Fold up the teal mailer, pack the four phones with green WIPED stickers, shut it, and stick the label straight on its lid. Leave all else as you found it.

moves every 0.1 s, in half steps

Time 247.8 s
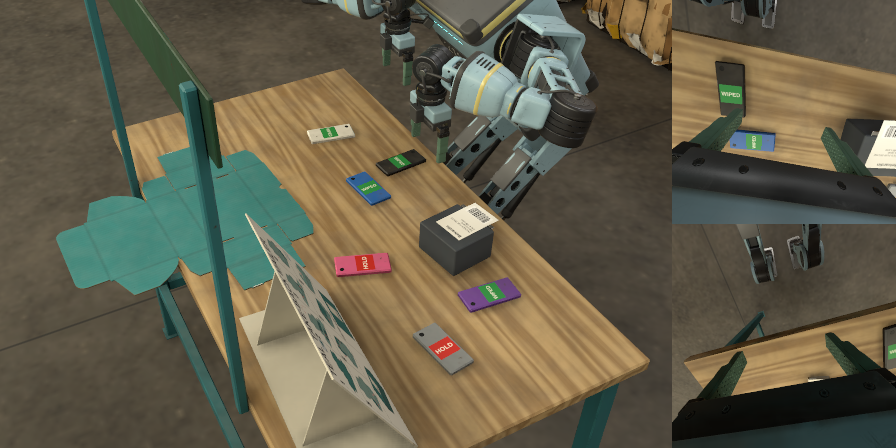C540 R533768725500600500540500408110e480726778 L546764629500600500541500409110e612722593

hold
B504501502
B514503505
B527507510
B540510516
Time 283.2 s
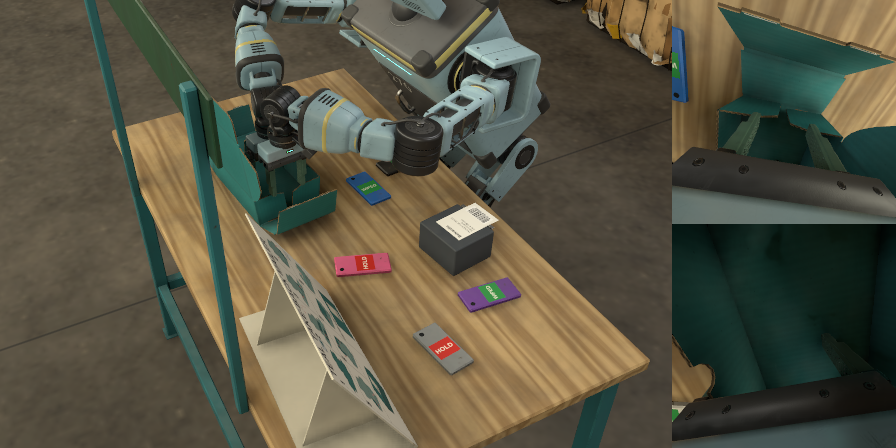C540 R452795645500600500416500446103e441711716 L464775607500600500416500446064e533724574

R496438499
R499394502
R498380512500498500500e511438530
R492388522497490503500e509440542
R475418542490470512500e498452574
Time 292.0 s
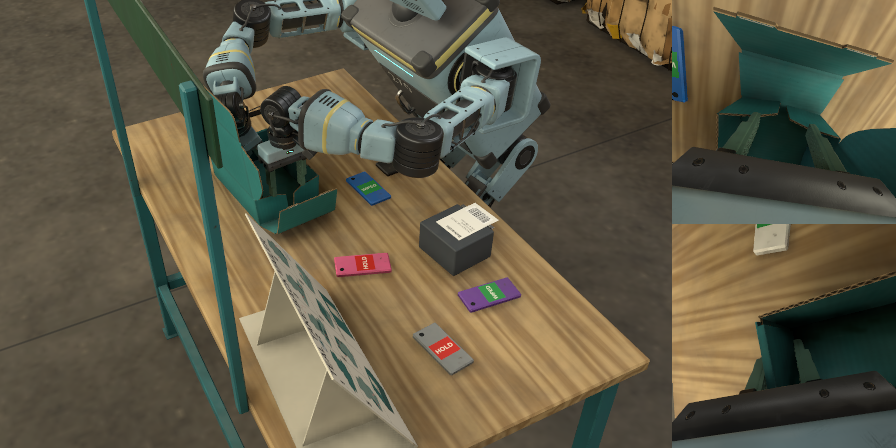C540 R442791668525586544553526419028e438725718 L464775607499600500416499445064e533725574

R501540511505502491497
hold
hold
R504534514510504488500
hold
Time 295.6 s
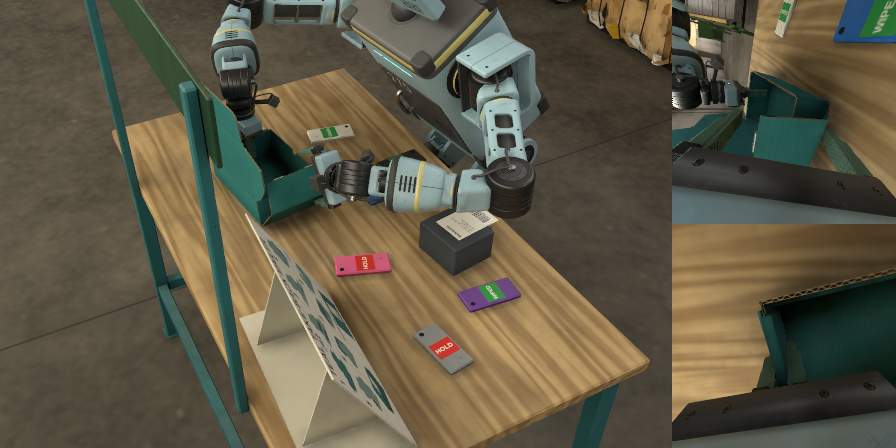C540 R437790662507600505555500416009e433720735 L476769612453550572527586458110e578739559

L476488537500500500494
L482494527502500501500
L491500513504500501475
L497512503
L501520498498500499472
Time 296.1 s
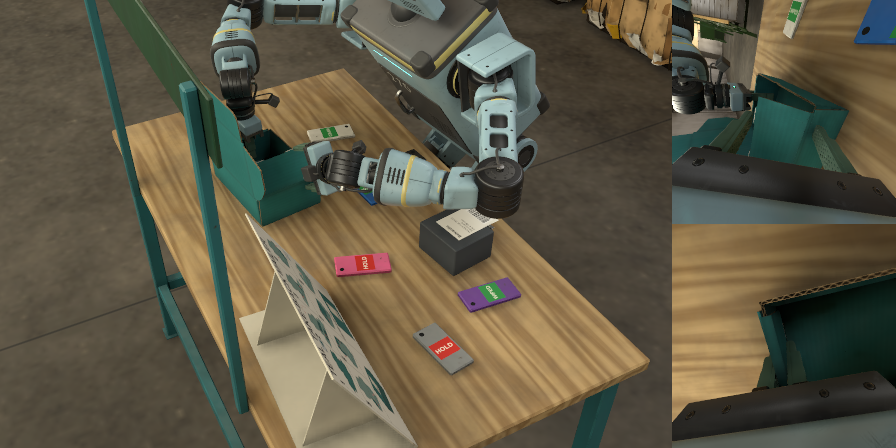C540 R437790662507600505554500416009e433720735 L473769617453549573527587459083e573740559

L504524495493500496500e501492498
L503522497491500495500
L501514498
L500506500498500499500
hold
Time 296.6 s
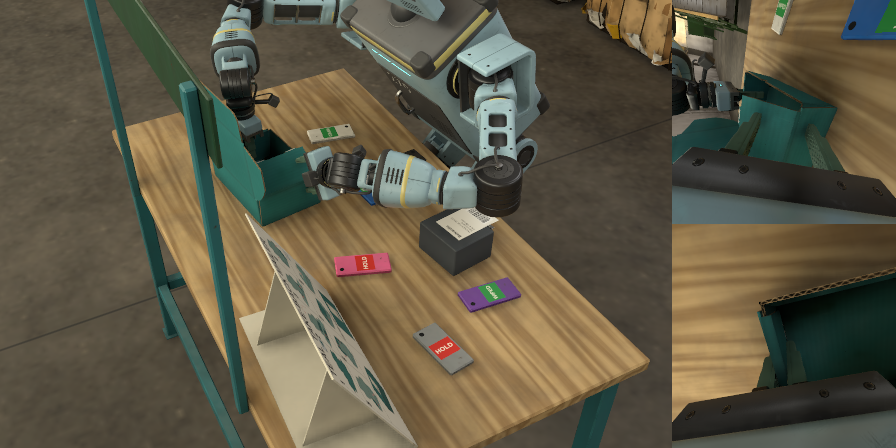C540 R437790662507600505554500416009e433720735 L473773617454554570530584455062e573739559

hold
L497504503489504491500
L495506506479506482500
L495508509473506477500
L496510507473506477500
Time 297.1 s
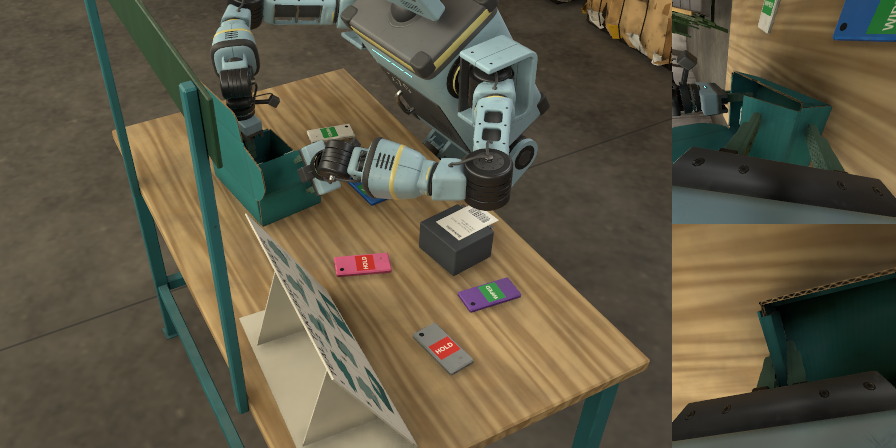C540 R437790662507600505555500416009e433720735 L473774618463568564537573443062e566734560

L496510505474506475500
L496512505474504475500e445464516
L496514505474504475500e445464519
L497514503475506476497e445468522
L499514502477504475497e445468524
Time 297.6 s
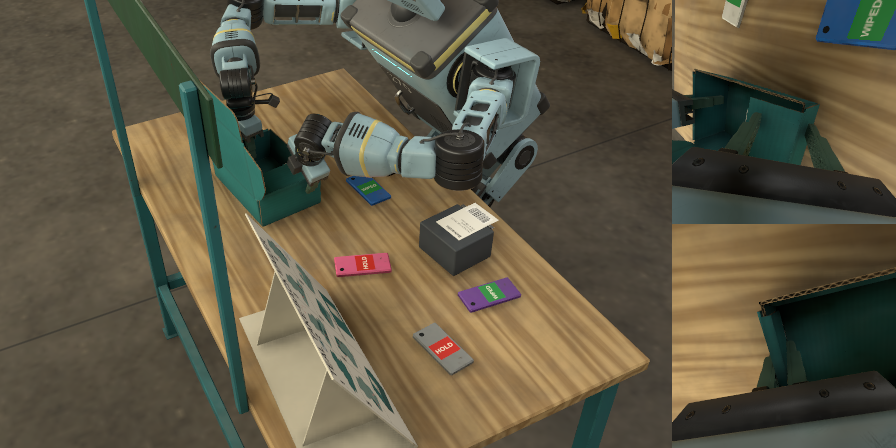C540 R437790662507600505554500416009e433720735 L472777619484587547548548427060e552725564

L499516502475504474500
L499516502476504472500
L499516502478504473494
L501518498479502472500
L501522498481502470490
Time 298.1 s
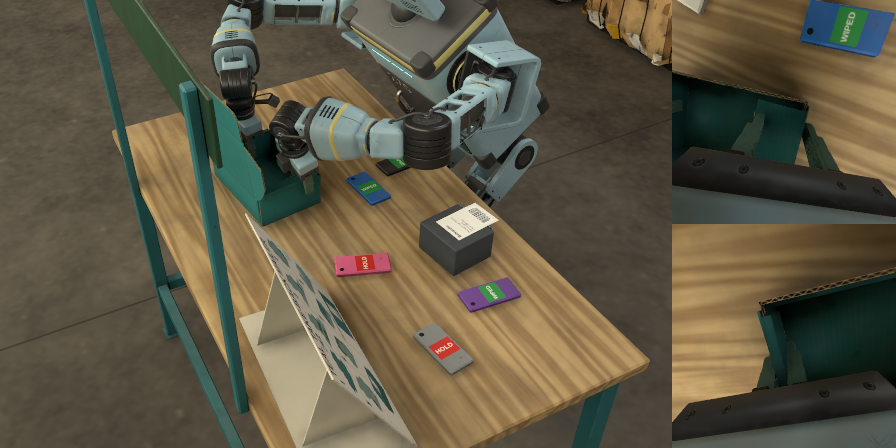C540 R437790662507600505554500416009e433720735 L472781619509596527554518418053e536719573

L503524497482502472492
L503526497484502473490
L508528488483502470491
L511526483483500470490e459504536
L515526476481498470490
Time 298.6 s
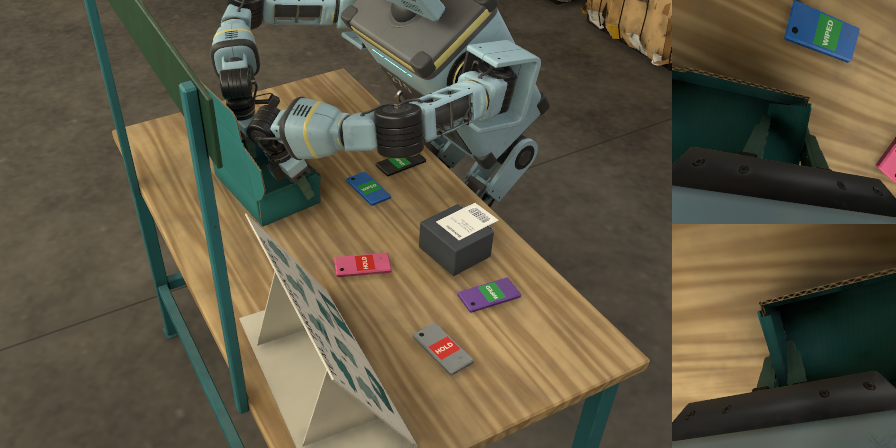C540 R437790663507600505554500416009e433720735 L474786616536593511554489417032e524719583

R500502500 L516524475481498473500
L518518479491498477496
L519510484501496480500
L515514489504498485500
L511516491
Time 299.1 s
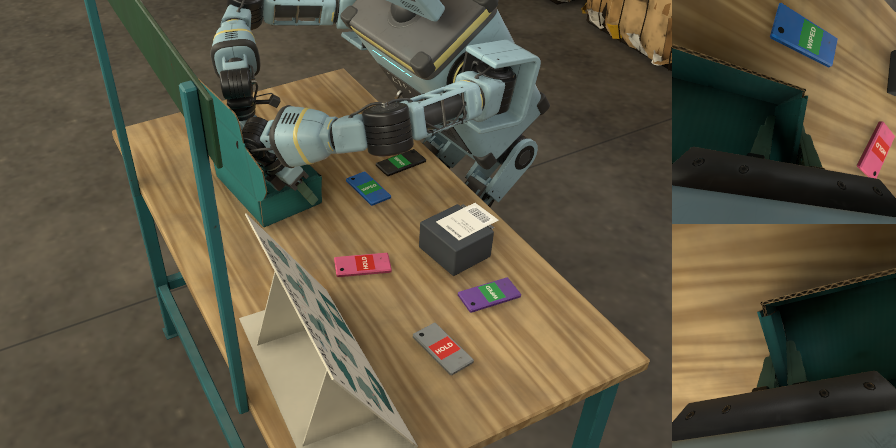C540 R438790662508600504554499416009e433721735 L477788612552585507553475419025e519722587

R500500500500500500500 L500500500500500500500
hold
hold
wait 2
L501502498
R496500505502500501500 L505510494500500497500
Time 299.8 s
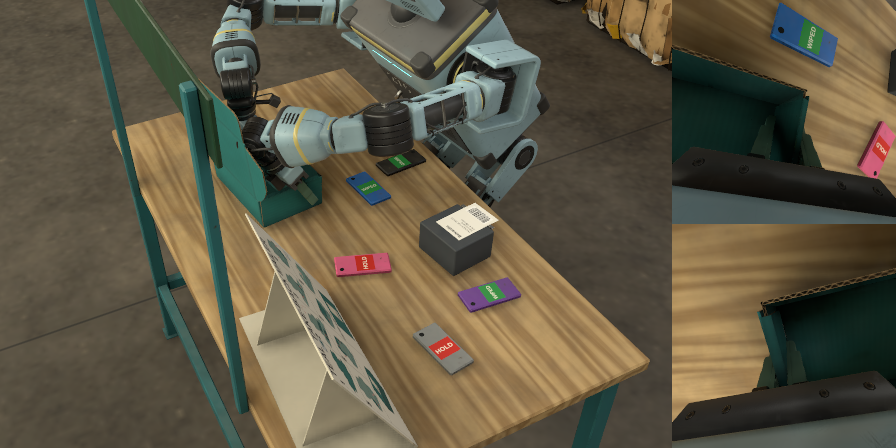C540 R438790662508600504554499416009e433721735 L477788613551585507553475419025e520722587

R492500509 L509518492500500494500
L509526492
L509532492
L509538492
L511542493
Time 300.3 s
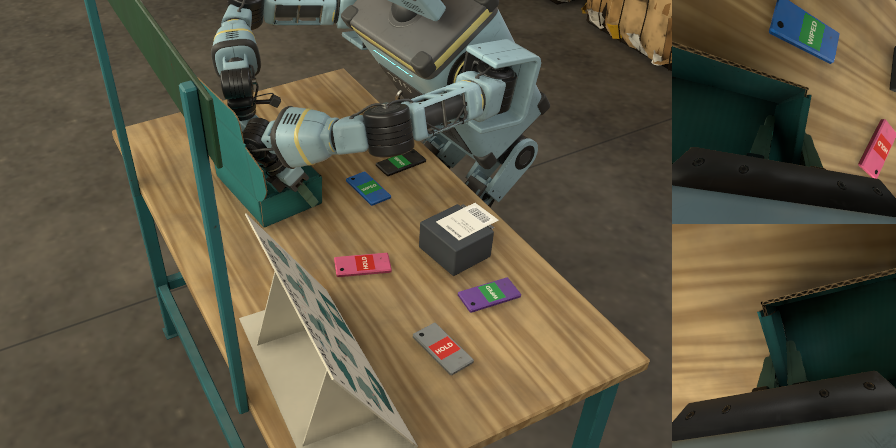C540 R438790662507600504554499416009e433721735 L477789612550586505552475418027e520723587

L511540493503496490496
L512538495505496488508
hold
hold
hold
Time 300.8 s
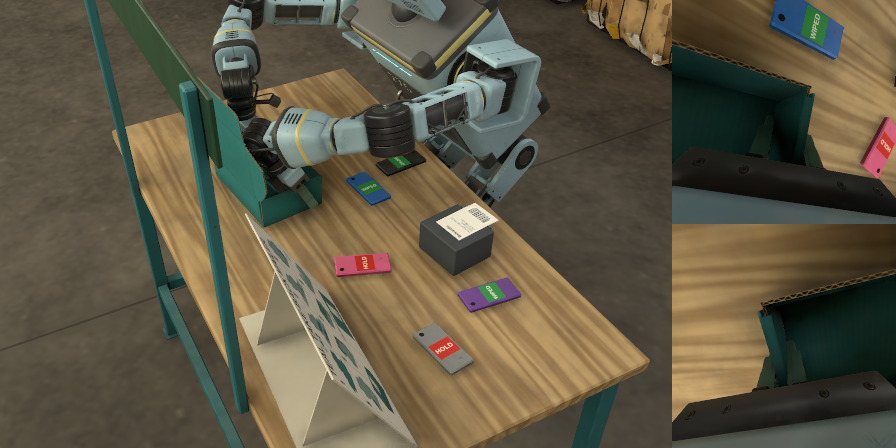C540 R438790662508600504554499416009e433721735 L476790612548588504552475418027e520723586

hold
hold
R497502497500500500500
hold
hold
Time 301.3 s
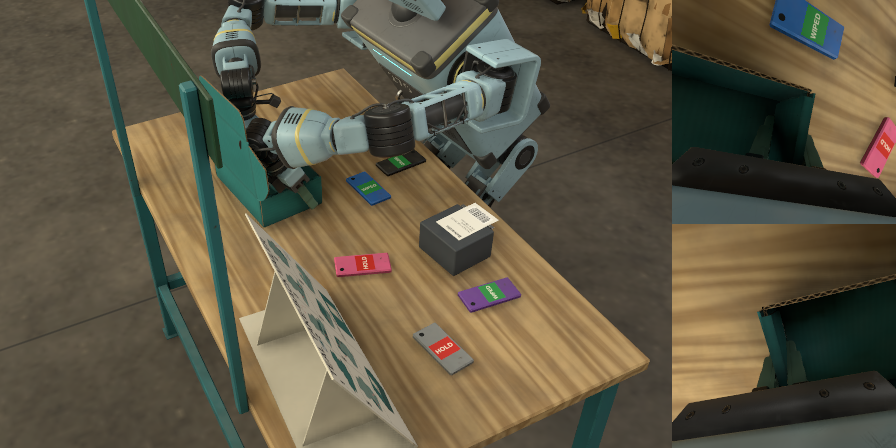C540 R438790662508600504554499416009e433721734 L476791612548588503552474419027e520723586

R497502500
R497502497
hold
hold
hold
R498502496500500500515
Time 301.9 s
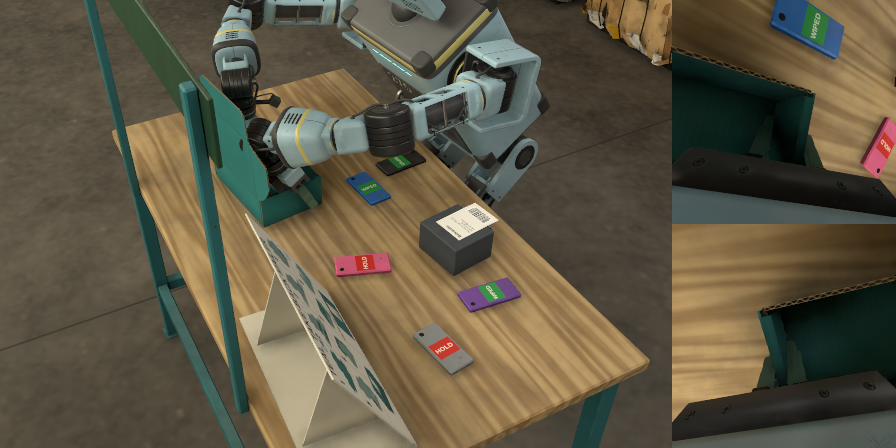C540 R438790662508600504554499416009e433721734 L476791612548588503552474419027e520723586

hold
hold
hold
R497502497500500500510 L513530498507494485515
R494494500 L513516498
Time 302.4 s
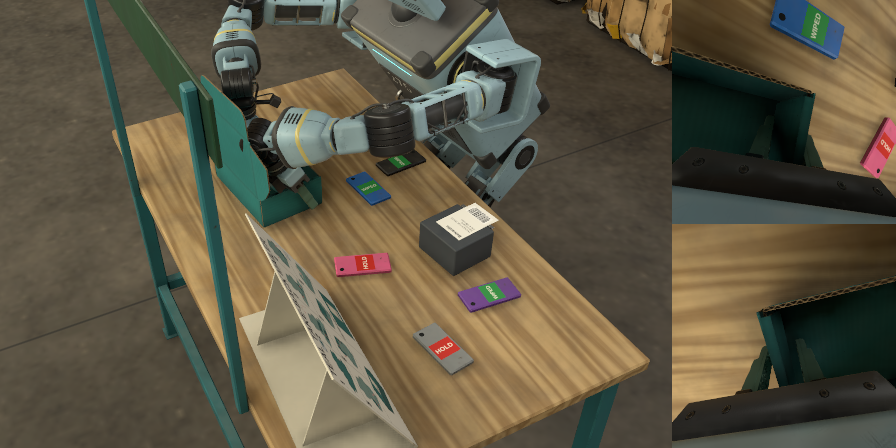C540 R438790662507600504554499416034e433721735 L476791611548588503553474419034e520723586

R492482506503500500526 L511492499507494485524
R495462512 L510472501508498491500
R501440514502500501524 L506458502507500504509
R513432519 L503454503505502512500
R529440525500500500512 L502456504504502517508
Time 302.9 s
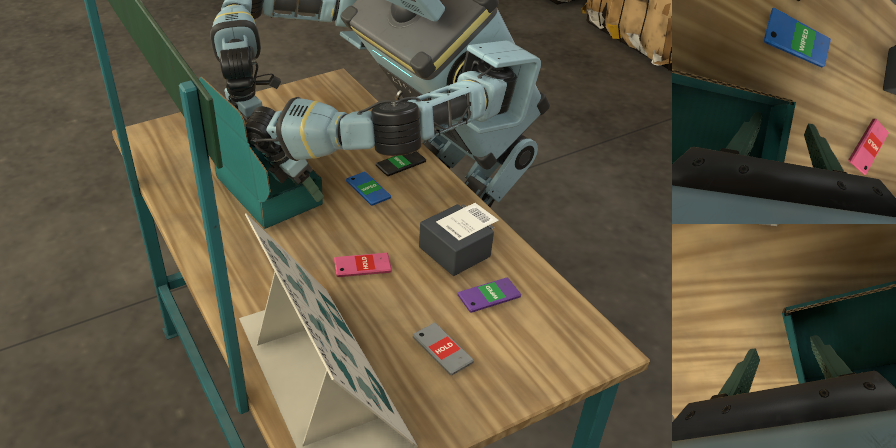C540 R439777665507600505554500416080e434715738 L478782612545589507553479418067e523719583

R535446527 L502460504502502520500e535466477
R536446525 L505460507499502526508e538460477
R529460519 L507462511499502528500
R513482509 L507462511501502530508
L505464510500502531500
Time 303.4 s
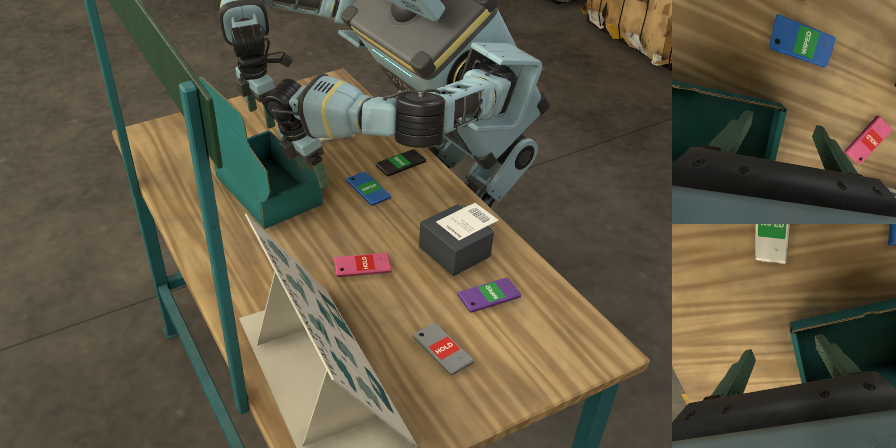C540 R446767670507600505554500416084e435709744 L479771614521598506555493417084e534710577

L505462510498502530500
L505472507500502521500
L503488503501502508500
hold
hold
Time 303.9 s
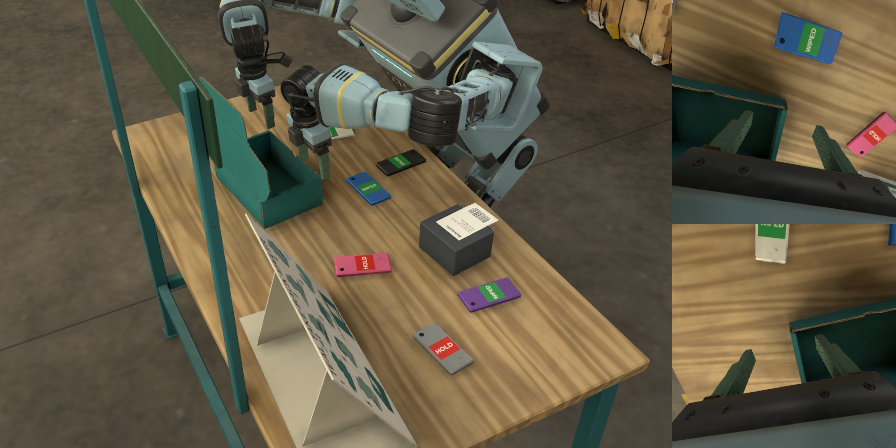C540 R445767670507600505554500416084e435709744 L480766615508600505554500416084e541707573

hold
hold
R502500501
R500498503
hold
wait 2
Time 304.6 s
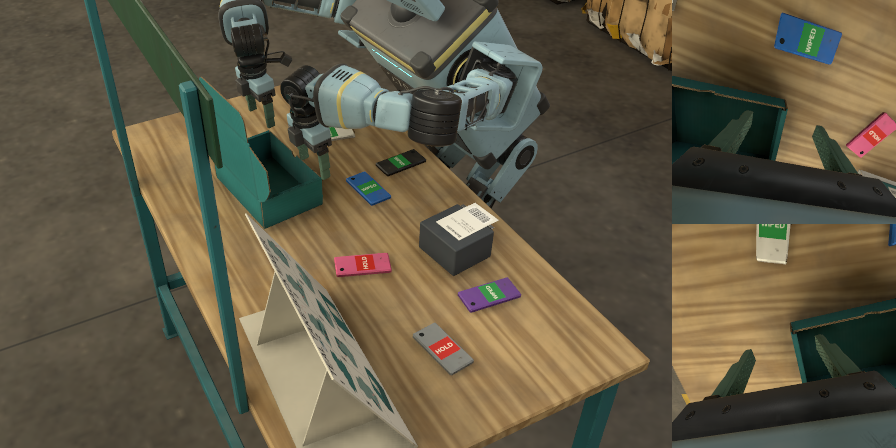C540 R446767670507600505554500416084e435709744 L480766615508600505554500416084e541707573

B495500505
B483500518
L503498503 B467500535
B454500548
B447500556
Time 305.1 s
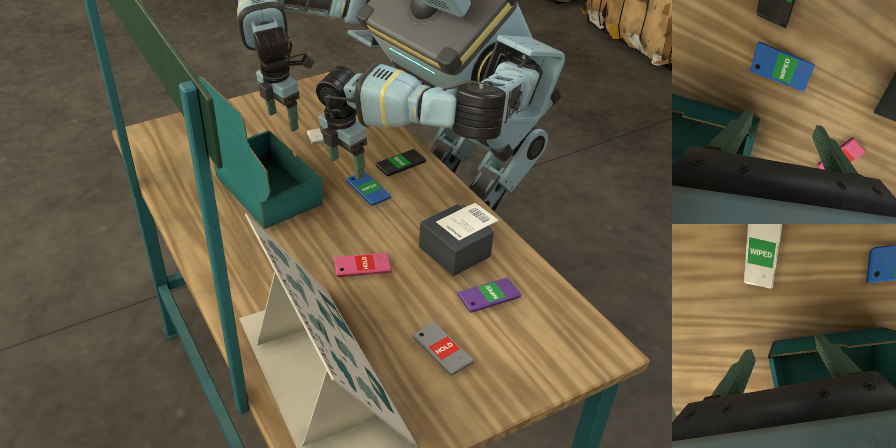C540 R463767665506600506564500423084e442709739 L503766614508600506563500423084e564707578

B448500556
R499502501 B455500548
B467500535
B484500518
hold
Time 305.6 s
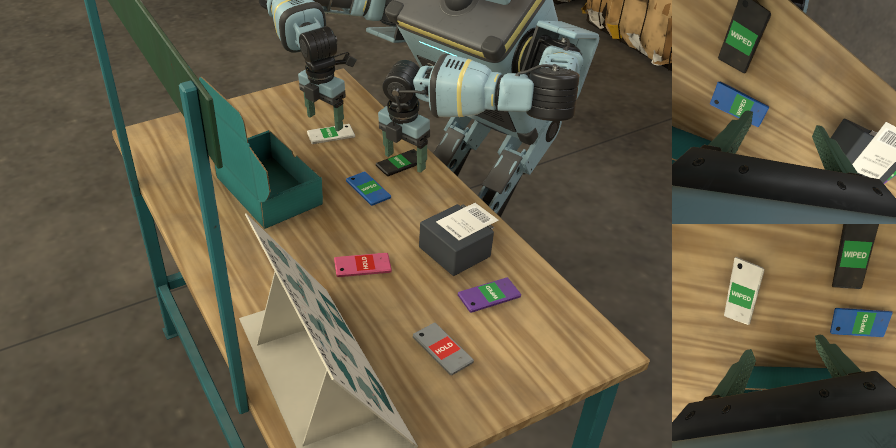C540 R485766663505600506573501432084e456709731 L532766617506600507573500432084e601707591

hold
hold
hold
hold
hold
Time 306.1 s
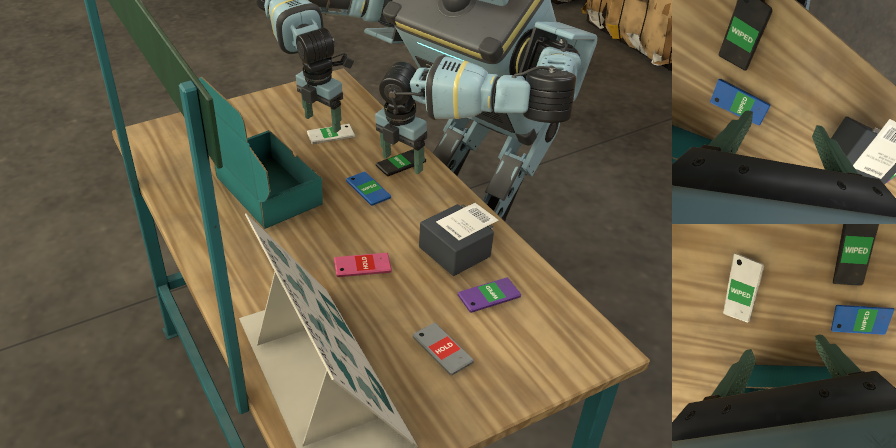C540 R484767662505600506573500432084e455709731 L531766617507600507573500432084e600707591

hold
R508494546497524502500 L544494486
R516486594495548506500 L588488471
R518482615493558507500 L606484466497500502500
R518492608495558506500e493488603 L603484465495502503500e613502490
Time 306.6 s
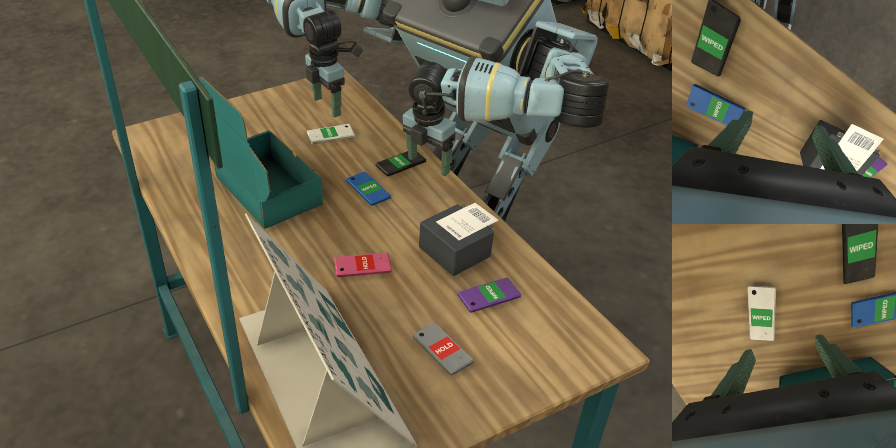C540 R487764681502600501547500412084e453708746 L548764611506600505573500431084e615708588

R512530582498550504500e495504575 L602486464495502503500e615506499
R507560554500536503500e494522543 L602486464498500504500e617516505
R503550528501520502500 L602486464498500504500e615522513
L600486465495502503500
L602486464495502503500
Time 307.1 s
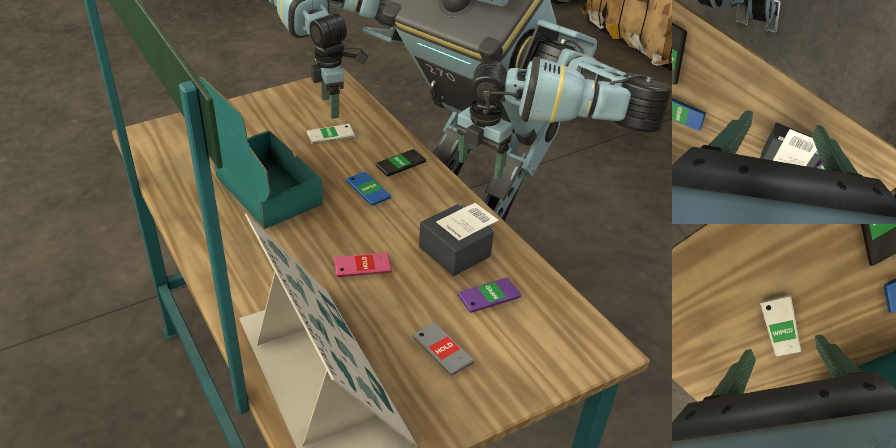C540 R489773691500600500526500403084e452710758 L575760601501600502572500430084e648712590

L594486467497500502500
R500500500 L559492480
L520498493499500498500
hold
R500500500
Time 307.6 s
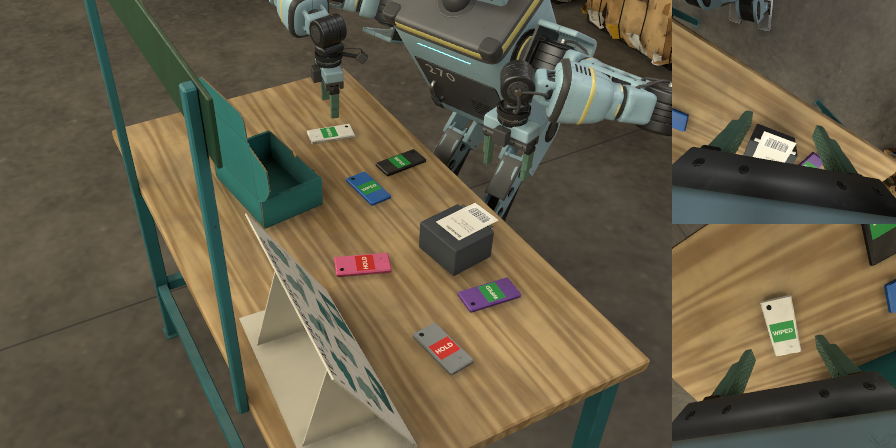C540 R488773691500600500526500403084e452710758 L586758598500600500572500430084e661718594

hold
hold
R498540501498502501497
R498578504498502501494
R498594504500502500500
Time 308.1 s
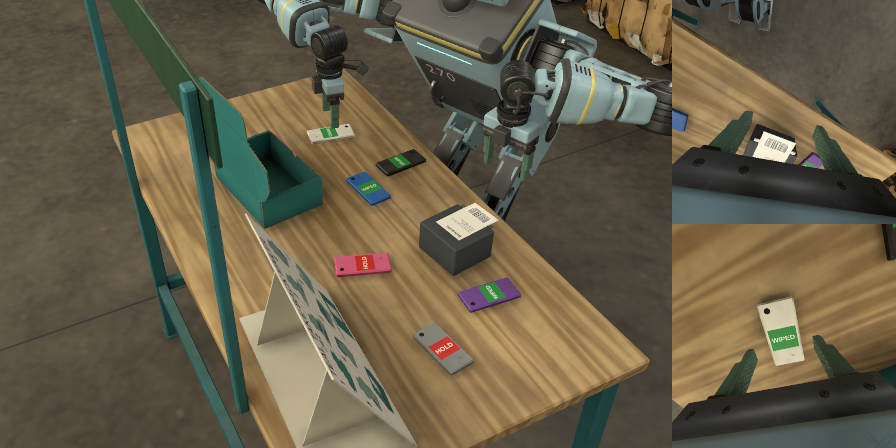C540 R489784691500600500525500403078e451714757 L586758598500600500572500431084e661718594

R497586502e493536490
R498562501
R500534500500500500472
R500514500
hold
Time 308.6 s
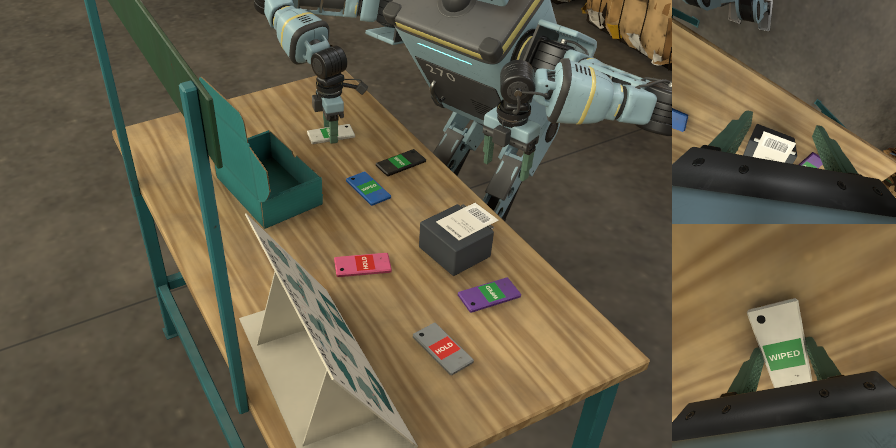C540 R489795692500600500524500403058e450720755 L586758598500600500572500431084e661718594

hold
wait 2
R500454500500500500490
R500404497500498500500
R495382486500492500500e512442506
R487390468500488500500e513442491
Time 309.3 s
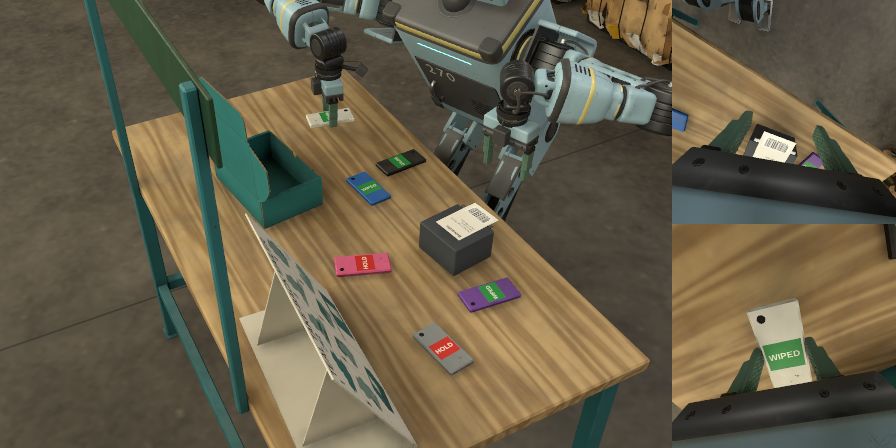C540 R488779690500600500527500404058e451713757 L586758598500600500572500431084e661718594

R472420437500486500500
R460452410500484500500
R453474396500486500500
R451488395500486500500e514494416
R449494391500486500500
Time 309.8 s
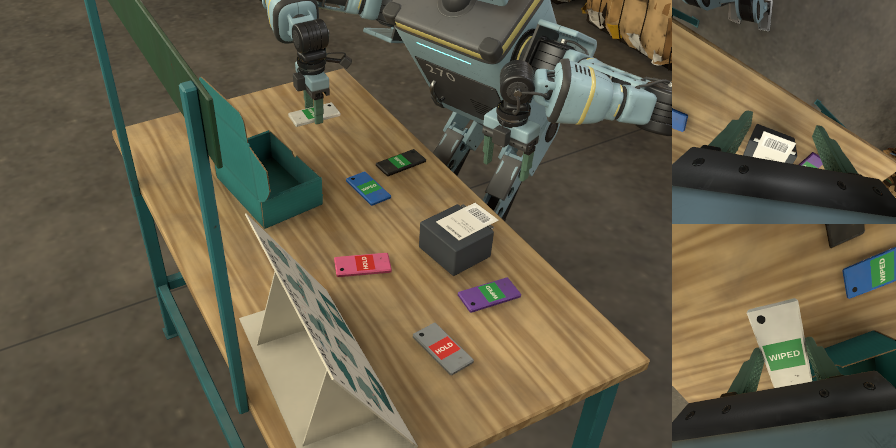C540 R477766667501600501539500408058e454708740 L586758598501600500572500431084e661718594

R448496390498486501500
R448498390498486501500
R451498395500486503500
R455496399500486503500
R459496409498488501500
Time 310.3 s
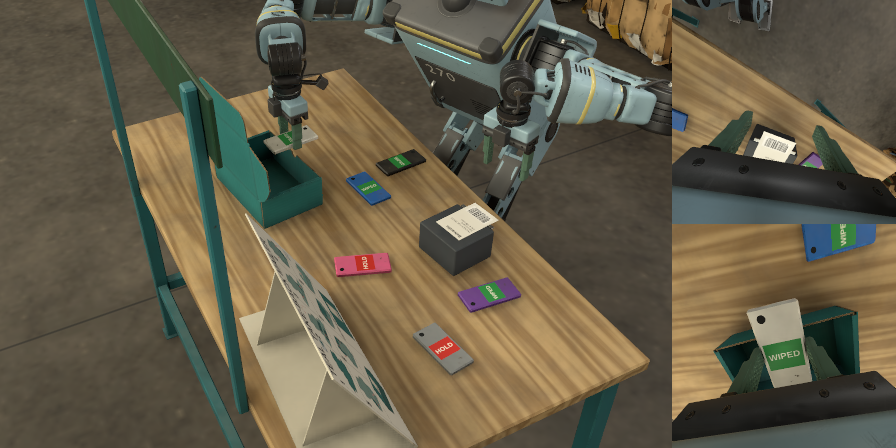C540 R464765638501600501551501414058e462711715 L586758598500600500572500431084e661718594

R462508419497492502500
R464530430497494502500
R472540444
R485526469
R493508490
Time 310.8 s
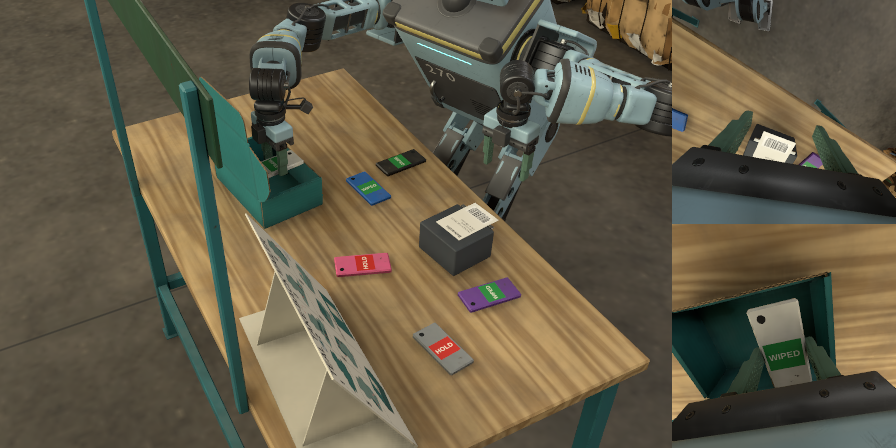C540 R456771622501600500555499417058e474718697 L586759598500600500572500431084e661718594

R496500501501500502500
hold
hold
R498534504
R497566507500502500500
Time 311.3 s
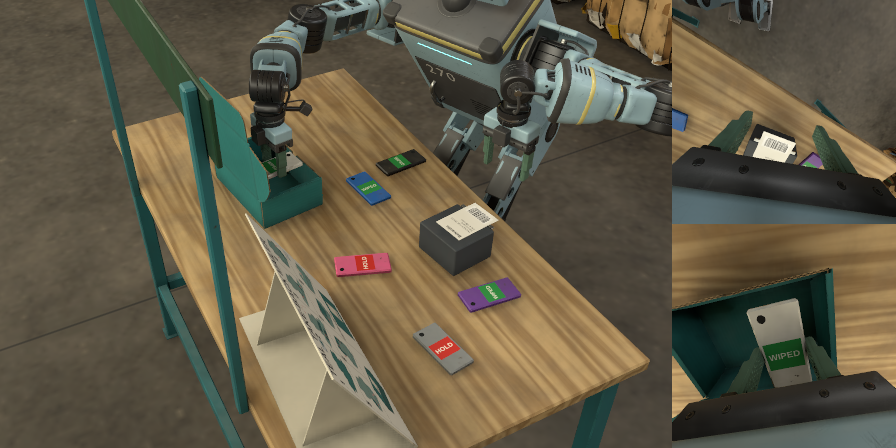C540 R456774622500600500555500417058e474720697 L586758598500600500572500431084e661718594

R496584505
R496582501e495534503
R500566500
R502542499
R502524499
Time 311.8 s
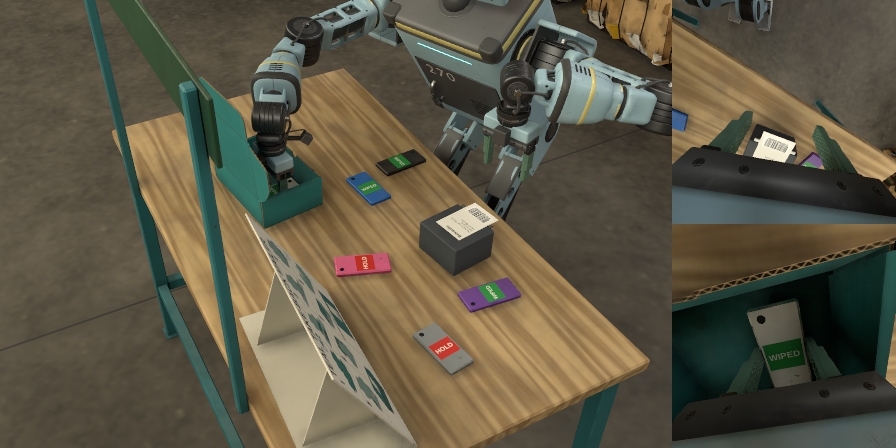C540 R455793623500600500555500416058e472728697 L586758598500600500572500431084e661718594

R499512498498500501513
hold
R498502501
hold
hold
hold
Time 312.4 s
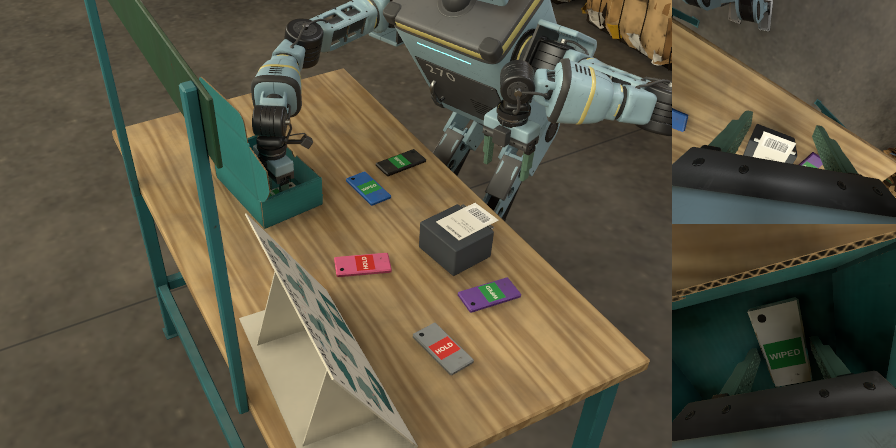C540 R455795623500600500555500416071e472729697 L586758598500600500572500431084e661718594

R501448502 L468502535500506500500
R502398503 L435504571500510500500
R501374512 L421504589500510500500
R501390526502498499503 L424504586500510500500
R505414551502496499500 L429506580501510502500e403458488
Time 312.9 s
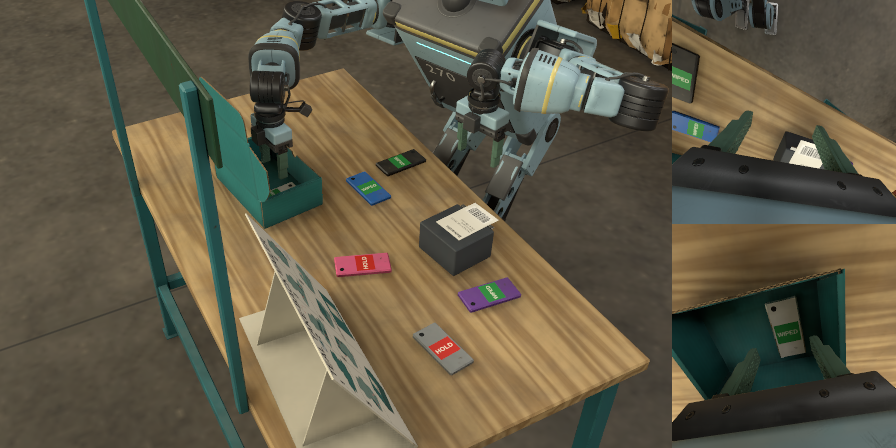C540 R455771625500600500555500417073e470717701 L571759614501600500566499425084e642711589

R508442576502494499500 L432504576501510502500
R507466596500494500500 L432502576501510502500
R509484612500492500503e446474613 L426504582500510500500
R510494621502492499500 L423506585500510500500
R511496625500492497500 L421506586501512502500
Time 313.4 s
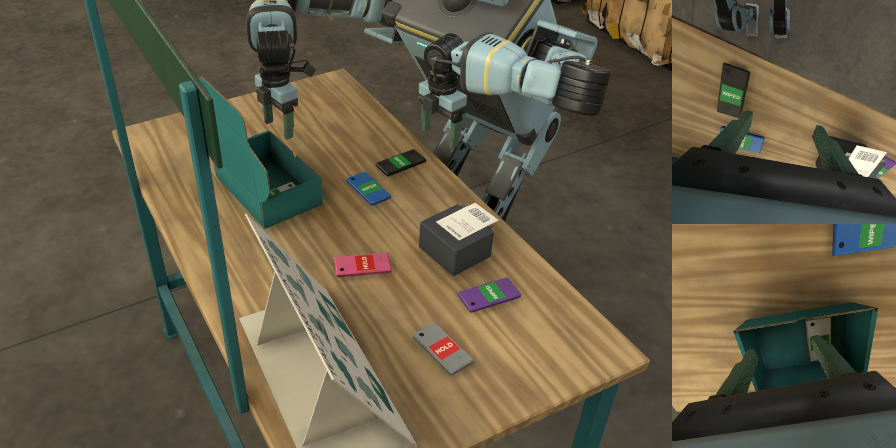C540 R458762651499600500560500420077e457708729 L551760636501600500559499419084e612701590

R511496622500492497500 L423508585501512502500e386478537
R511496622502492499504 L423510585501510502500
R511496622502492499500 L436530573500508500500
R511496622502492499500e498510617 L453560551
R511496622502492499500e506514619 L474560529
